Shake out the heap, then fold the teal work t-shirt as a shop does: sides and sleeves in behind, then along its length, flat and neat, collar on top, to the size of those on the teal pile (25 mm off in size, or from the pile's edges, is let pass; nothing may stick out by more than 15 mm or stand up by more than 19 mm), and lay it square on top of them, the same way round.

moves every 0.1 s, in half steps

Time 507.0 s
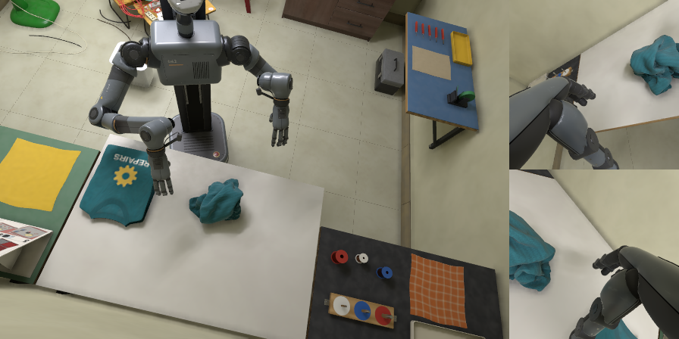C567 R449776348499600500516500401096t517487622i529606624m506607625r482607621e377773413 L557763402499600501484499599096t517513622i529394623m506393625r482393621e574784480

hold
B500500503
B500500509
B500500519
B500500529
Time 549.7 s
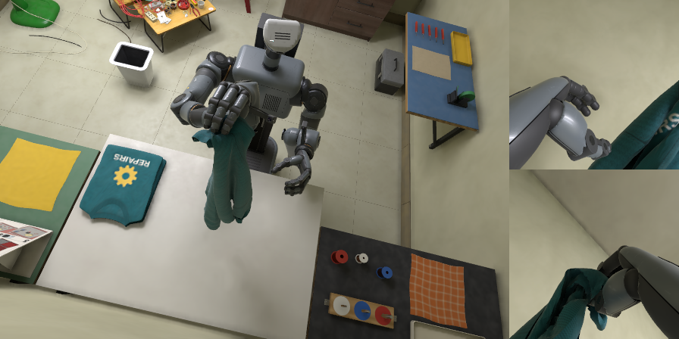C567 R502618316462491408504400509002t515540622i525558625m506558629r487548621e471714392 L549699325414491450450531581051t517487624i527420625m506419624r484418621e595797390

R501508486500506500500 L478508494516494523500e487498498
R500508484500508500500 L480508493516492523500e488496495
R500508484500508500500 L480508493516492523500e487494494
R501508486500506500500 L479508496515494522500e489492493
R501504490500506500500 L482504497512496516500e491492492
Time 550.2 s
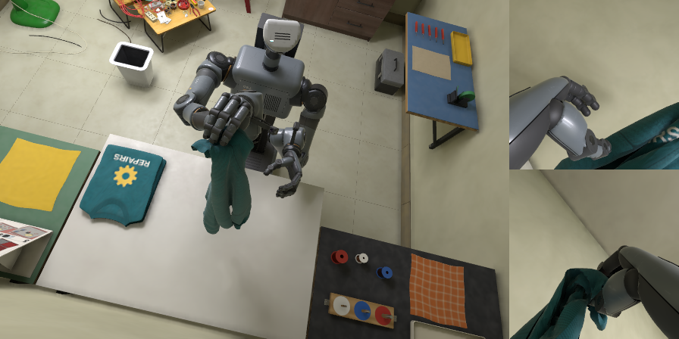C567 R502620311456491411504400508002t515540622i525558625m506558629r487548621e473714391 L543700323420481443441507580051t517487624i527420625m506419624r484418621e592796389

R500502493 L489502497509496511500e495492491
R501500497 L495502499506498506500e500496496
hold
hold
L501500502
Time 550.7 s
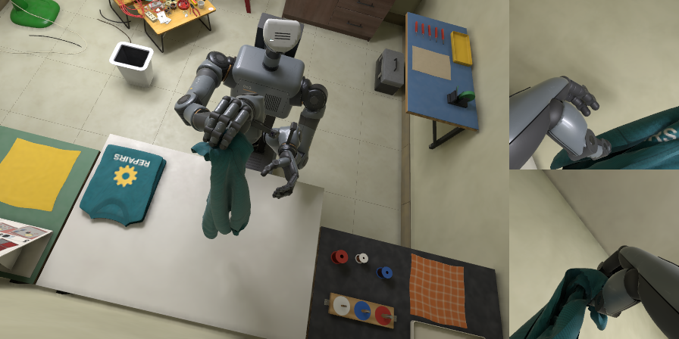C567 R502621310454491412504400508002t515540622i525558625m506558629r487548621e474714391 L542701322422479440439500579051t517487624i527420625m506419624r484418621e591794388

hold
hold
R498500501
R495500499
R495500499
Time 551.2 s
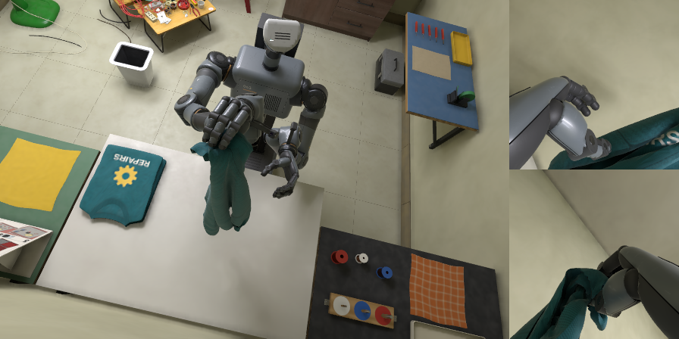C567 R501621310454491412504400508002t515540622i525558625m506558629r487548621e474714391 L542701322422479440439500579051t517487624i527420625m506419624r484418621e591795388

R497500499
hold
hold
hold
hold
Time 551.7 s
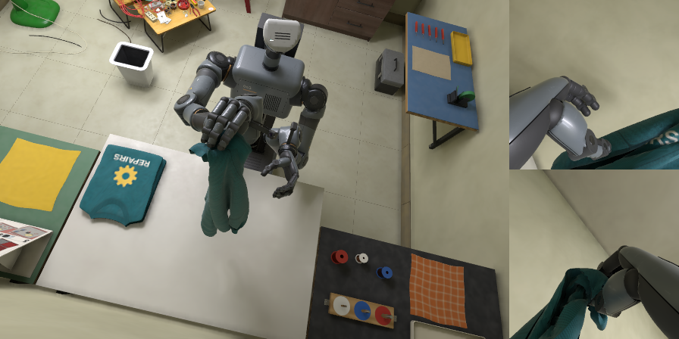C567 R501621310454491412504400508002t515540622i525558625m506558629r487548621e474714391 L542701322422479440439500579051t517487624i527420625m506419624r484418621e591795388

hold
hold
hold
hold
hold
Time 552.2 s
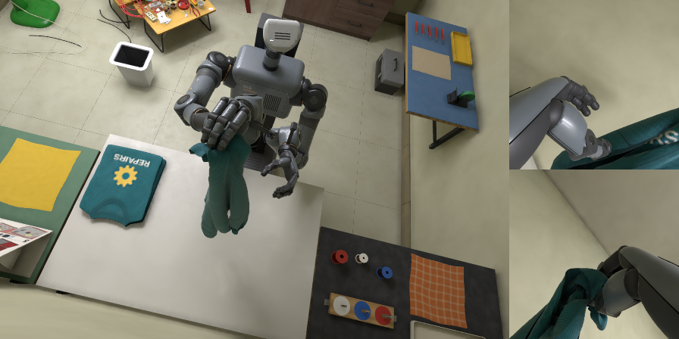C567 R501621310454491412504400508002t515540622i525558625m506558629r487548621e474714391 L542701322422479440439500579051t517487624i527420625m506419624r484418621e591795388

hold
hold
hold
hold
hold
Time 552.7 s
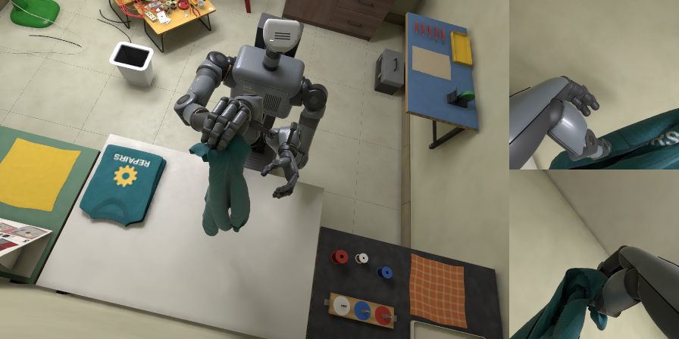C567 R501621310454491412504400508002t515540622i525558625m506558629r487548621e474714391 L542701322422479440439500579051t517487624i527420625m506419624r484418621e591795388

hold
hold
hold
hold
hold
hold
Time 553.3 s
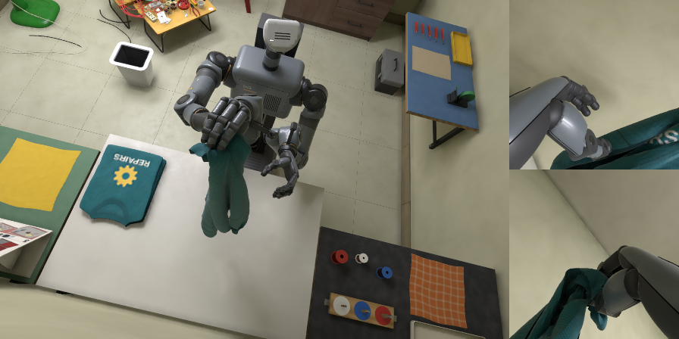C567 R501621310454491412504400508002t515540622i525558625m506558629r487548621e474714391 L542701322422479440439500579051t517487624i527420625m506419624r484418621e591795388

hold
hold
hold
hold
hold
L493498495e505496493
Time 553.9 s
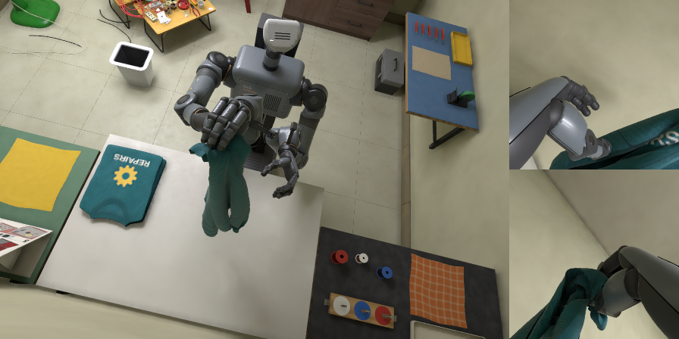C567 R501621310454491412504400508002t515540622i525558625m506558629r487548621e474714391 L542701322422479440439500579051t517487624i527420625m506419624r484418621e591795388

L485498490e510490485
L478496485e516484479
L473496481e518478476
L470496480e506480478
L470496480e493484483
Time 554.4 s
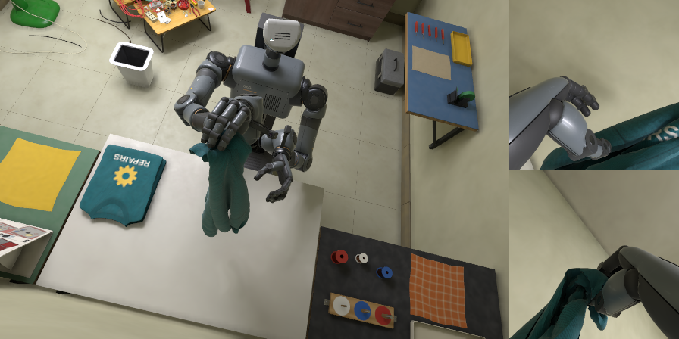C567 R501621310454491412504400508002t515540622i525558625m506558629r487548621e474714391 L535700318422479440439500579051t517487624i527420625m506419624r484418621e594790383

L470494480e496482481
L470494480e497480483
L472494479e490484487
L474494478e484486488
L472494479e482486489
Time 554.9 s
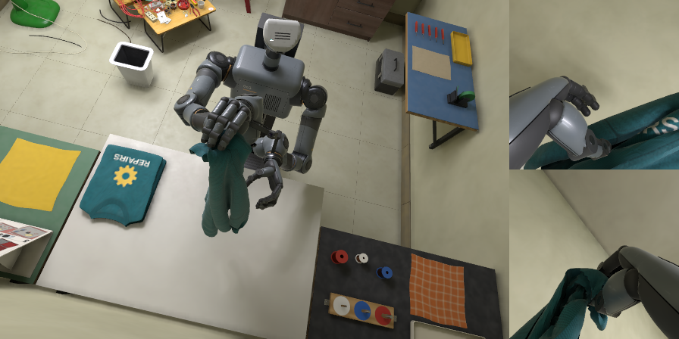C567 R501621310454491412504400508002t515540622i525558625m506558629r487548621e474714391 L528699312422479440439500579051t517487624i527420625m506419624r484418621e591785378

L472494479e482484489
L472494479e482484489
L473492481e482484489
L479494484e491482489
L487494489e503484489
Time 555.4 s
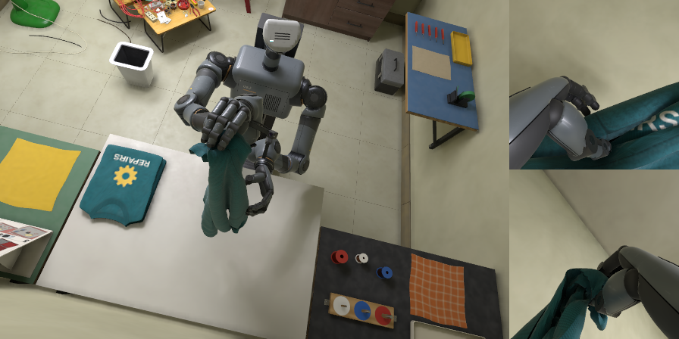C567 R501621310454491412504400508002t515540622i525558625m506558629r487548621e474714391 L520697306422479441439500579051t517487624i527420625m506419624r484418621e587781375

L494498494e505490493
Le502496496
hold
hold
hold
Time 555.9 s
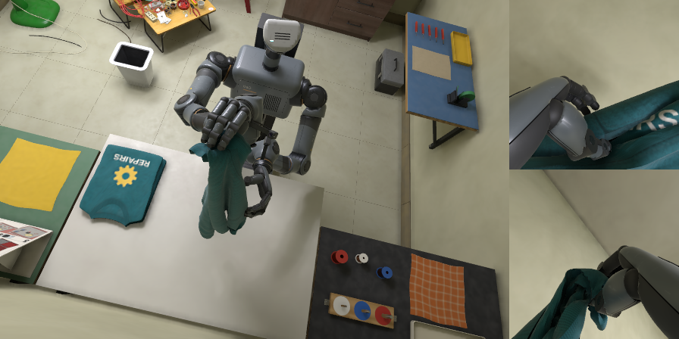C567 R501621310454491412504400508002t515540622i525558625m506558629r487548621e474714391 L519697305422479441439500579051t517487624i527420625m506419624r484418621e588780374

hold
hold
hold
hold
hold
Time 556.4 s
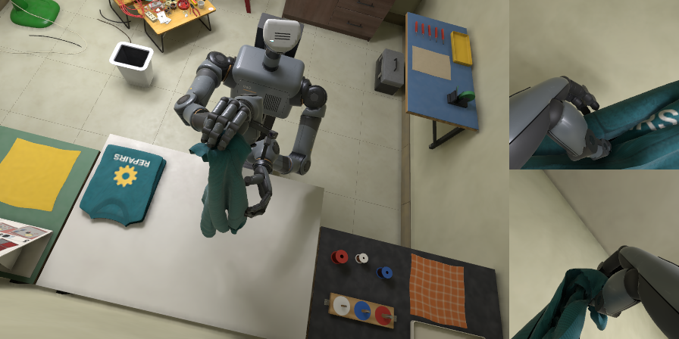C567 R501621310454491412504400508002t515540622i525558625m506558629r487548621e474714391 L519697305422479440439500579051t517487624i527420625m506419624r484418621e588780374

hold
hold
hold
hold
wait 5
L495498499t500499500i500501500m500501500r500501500
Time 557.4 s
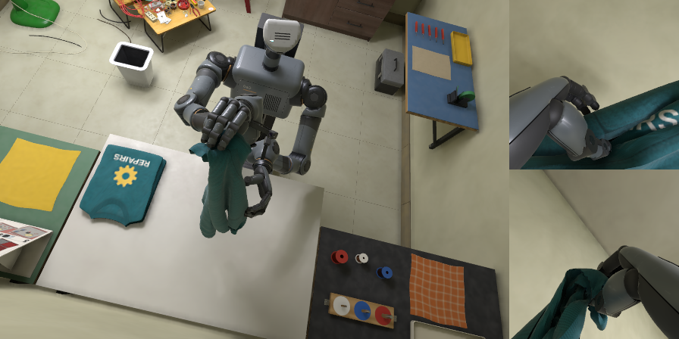C567 R501621310454491412504400508002t515540622i525558625m506558629r487548621e474714391 L519697305422479440439500579051t517487624i527420625m506419624r484418621e588780374

L490496494t500495500i500505500m500505500r500505500
L489496493
L492496493t500495500i500505500m500505500r500505500
Lt500496500i500505500m500505500r500505500
L500498500t500496500i500505500m500505500r500505500
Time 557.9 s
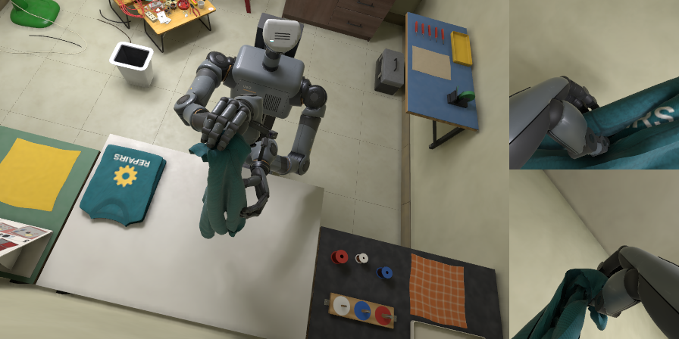C567 R501621310454491412504400508002t515540622i525558625m506558629r487548621e474714391 L517696304422479441439500579039t517481624i526426625m506426624r485425621e586778374

Lt500496500i499505500m500505500r500505500
Lt500496500i499505500m500505500r500505500
Lt500495500i499506500m500505500r500505500
Lt500495500i499506500m500505500r500505500
Lt500495500i499506500m500505500r500505500
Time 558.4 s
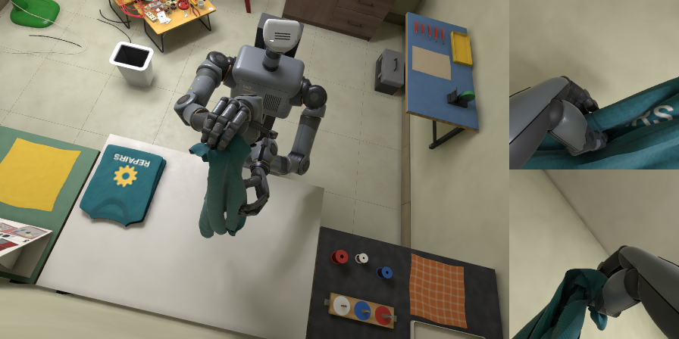C567 R501621310454491412504400508002t515540622i525558625m506558629r487548621e474714391 L517696304422479441439500579026t517476624i525434625m506433624r486432621e586778374

Lt500495500i499506500m500505500r500505500
Lt500495500i499506500m500505500r500505500
Lt500495500i499506500m500505500r500505500
Lt500494500i499506500m500505500r500505500
Lt500494500i499507500m500505500r500506500
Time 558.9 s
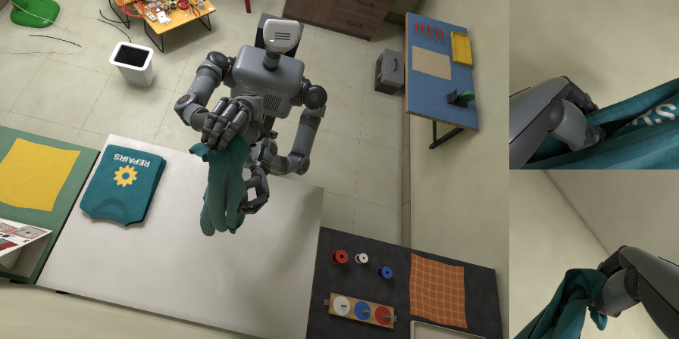C567 R501621310454491412504400508002t515540622i525558625m506558629r487548621e474714391 L517696304422479441439500579008t517467624i524444625m506442625r486441621e586778374

Lt500494500i499507499m500505500r501506500
Lt500494499i499507498m500505500r501506500
Lt500493500m500505500r501506500
Lt500497499m500506499r501506500
Lt500495499i500502500m500503499
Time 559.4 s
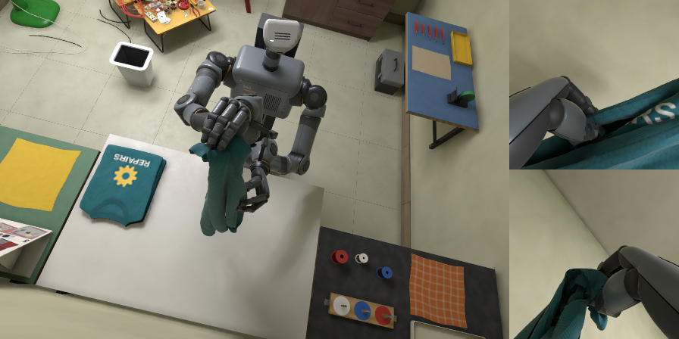C567 R501621310454491412504400508002t515540622i525558625m506558629r487548621e474714391 L517696304422479441439500579000t517465625i524448625m506447626r487450622e586778374

Lt502479493i499512496m500507497
Lt504464484i498520491m500510495
Lt507454474i498526486m500514492
Lt507454474
hold
hold
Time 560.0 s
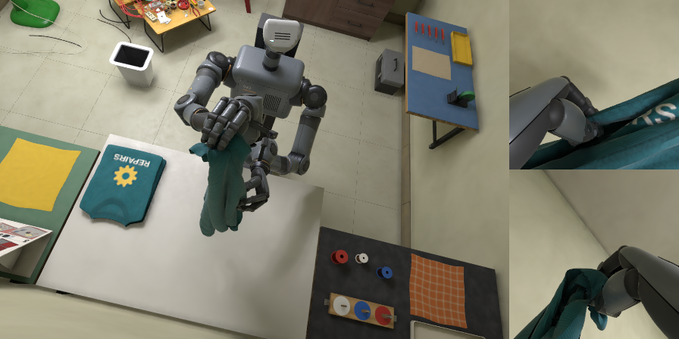C567 R501621310454491412504400508002t515540622i525558625m506558629r487548621e474714391 L517696304422479441439500579000t515462624i524450625m506448626r487452621e586778374

hold
hold
hold
hold
hold
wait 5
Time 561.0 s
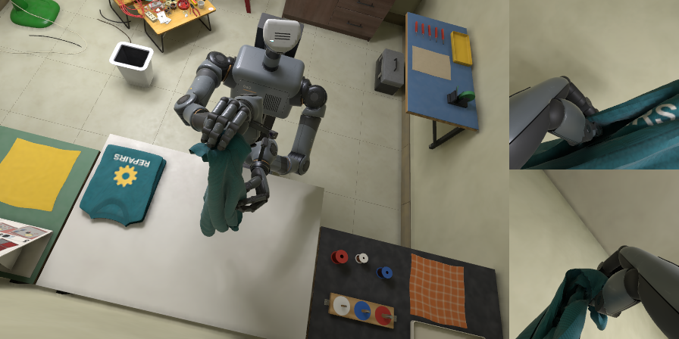C567 R501621310454491412504400508002t515540622i525558625m506558629r487548621e474714391 L517696304422479441439500579000t514461624i524450625m506447626r487452621e586778374

R494502506502498499500 L515490503494498494500
R485504511502496499500 L534480506489498488500
R477506516503492498500e469510506 L549468509485496481500
R473508518505490497500 L559460510482496476500
R472508519508490498500 L563456513479496475500e565478485
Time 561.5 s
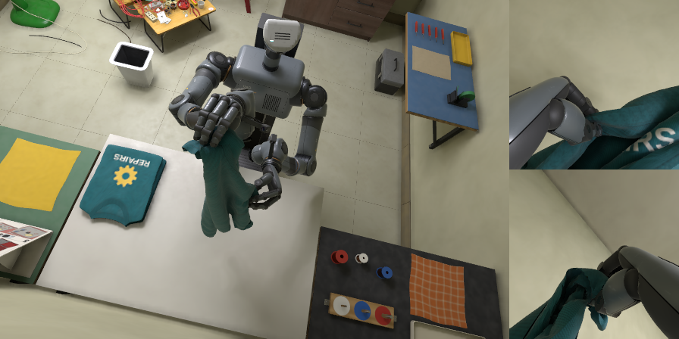C567 R497623312459494409502400505002t515540622i525558625m506558629r487548621e468717392 L526690305421483441438517577000t513461624i524450625m506447626r487453621e595776371

R471510517508490498500 L560454512479494475500e568476486
R473512518507490496500 L557452511479494475500
R475512517507490496500 L553452511479496475500t510458476
R477512516506490499500 L545450511481496474500
R481512515506490499500 L541448511481494474500
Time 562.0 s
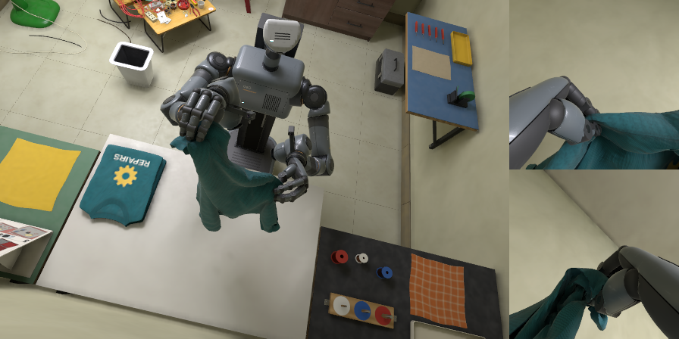C567 R490626317468501405500400499002t515540622i525558625m506558629r487548621e460722394 L541678307421491439443546568000t513460623i524451625m506446626r487453621e612769369

R483514514507490496500 L535448512479494475500e553458495
R487514514507490496500 L528448512479496475500e549454497
R494514513508490498500 L520446511479496475500e540452498
R497514511508490498500 L514444513480496477500e533450497
R499516510508490498500 L507444512481496479500e525446495
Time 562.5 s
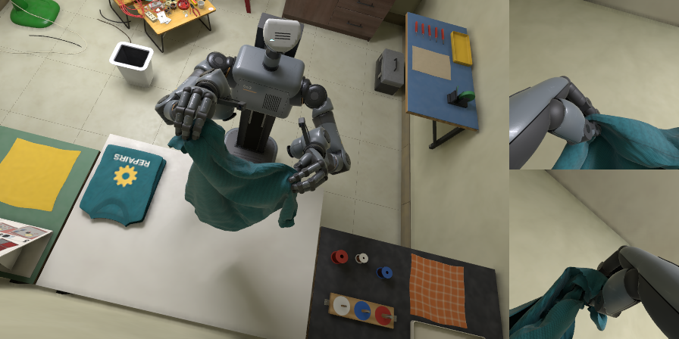C567 R487631320478509403498400492002t515540622i524558625m506558629r487548621e455725397 L548663310422497437454570554000t512460623i524451624m506446626r487453621e624756368

R499516510509490499500 L503442512483496478500m500517491
R499518510509492499500 L503442512484496479500
R502518511509492499500 L503440512482496480500
R502518511509492499500 L503438512482496480500
R502518511509490499500 L503436512484496479500
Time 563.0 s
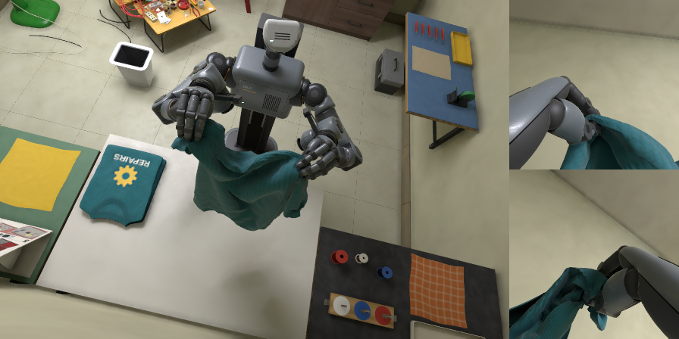C567 R488636322486517402498401483002t515539623i524558625m506557629r487548621e451728398 L549647313425502434468586539000t512459623i524451624m506446626r487453621e629741367

R501520509509490499500 L500436512483496478500e517432509
R501522509511492498500 L500434512481496479500
R503522510511492498500 L502432511482496480500
R502522508509492499500e482506513 L499432510484496479500
R502524508509490499500e484508512 L497432511484496479500
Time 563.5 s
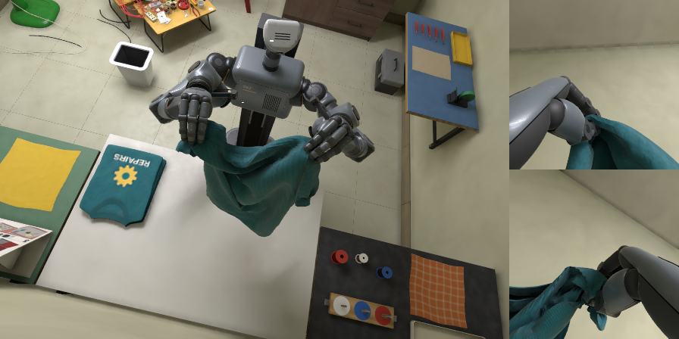C567 R488642324494525403499403475002t515539623i524558625m506557628r487548621e448730401 L549631315428506431484595525000t512459623i524451624m506446626r487453621e631722369

R503524510509490499500e485510511 L497428511482496480500
R503524510509492499500e487510510 L496426509482496480500
R503524510509492499500e491512508 L497430506484496479500
R503520505509492499500 L499442505487496485500
R502514503 L499460505490498490500
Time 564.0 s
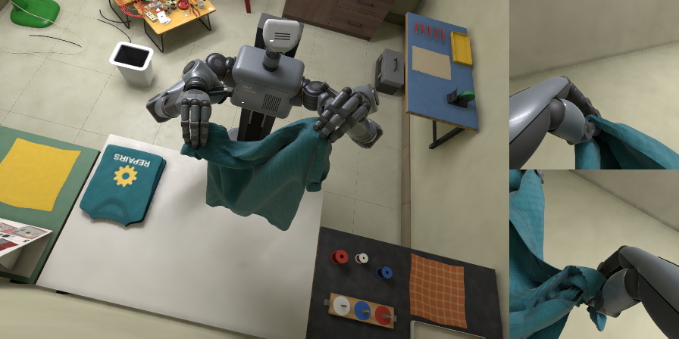C567 R490650327503533406501406467002t515539623i524558625m506557628r487548621e445733403 L548611317432508427503600508000t512459623i524451624m506445626r487453621e629705374

R501506502503498501500 L497482502
L500494500499498498500
hold
hold
hold
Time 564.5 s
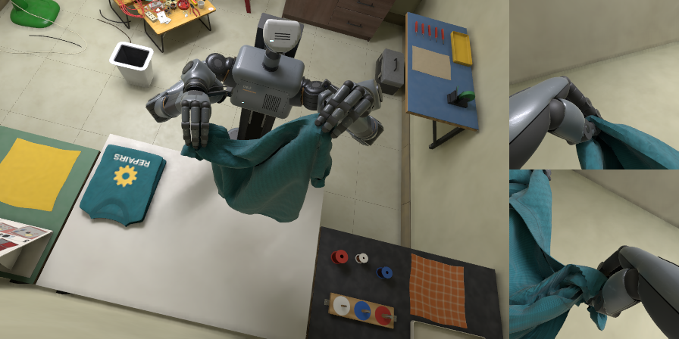C567 R490651327504534406501406466002t515539623i524558625m506557628r487548621e444733403 L547608317433508426506600506000t512459623i524452624m506445627r487453621e628703375

hold
R501500502 L500500500
hold
hold
hold
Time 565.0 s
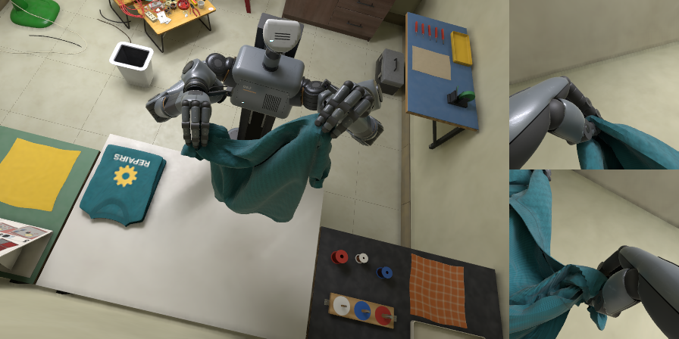C567 R490651327504534406501406466002t515539623i524558625m506557628r487548621e444733403 L547608317433508426506600506000t512459623i524452624m506445627r487453621e628703375

hold
hold
hold
hold
hold
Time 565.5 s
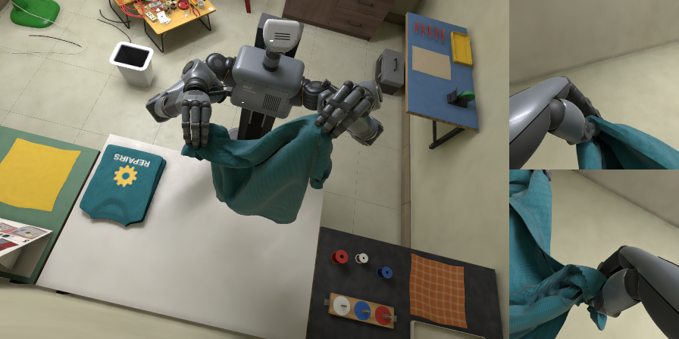C567 R490651327504534406501406466002t515539623i524558625m506557628r487548621e444733403 L547608317433508426505600506000t512459623i524452624m506445627r487453621e628703375

hold
hold
hold
R500502500507498500500
R502504499514496501500t505526488i499486494m500488493r499508501
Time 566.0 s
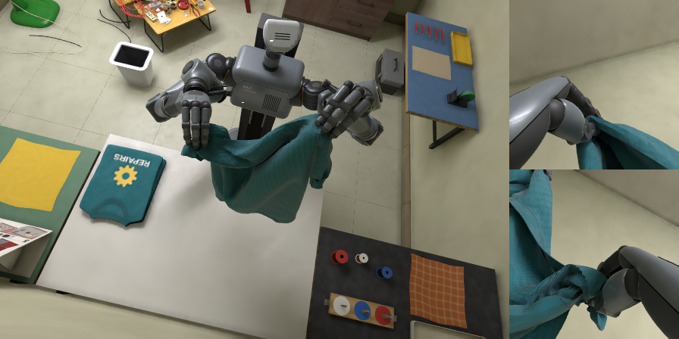C567 R490651327504535406501406465002t515539623i524558625m506557628r487548621e444733403 L547608317433508426505600506000t512459623i524452624m506445627r487453621e628703375

R502506499522494501500t502497499i501508499m500510497r498521502
R502508499527492503500t501472501i502525500m500523498r497535500
R502510499530492504500t501466501i502526500m500527498
R503510498529492502500t500471500i502520499m500519498r499515498
R503508498523494500500t500489499i501507499r499506499
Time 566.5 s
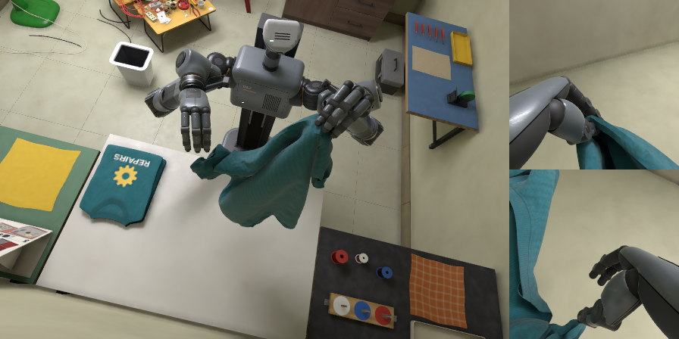C567 R491654327509558419507418443059t517509624i527585625m506584625r484583622e445725404 L547608317433508426505600506000t512459623i524452624m506445627r487453621e628703375

R502504499517496502500t500498500
Rm500501500
R501500502
hold
hold
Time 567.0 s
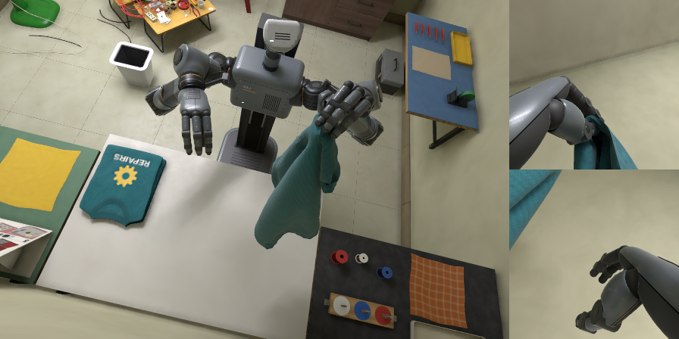C567 R491655327510564424508423437063t517507624i527586624m506586624r484586621e446722403 L547608317433508426506600506000t512459623i524452624m506445627r487453621e628703375

hold
hold
hold
hold
hold
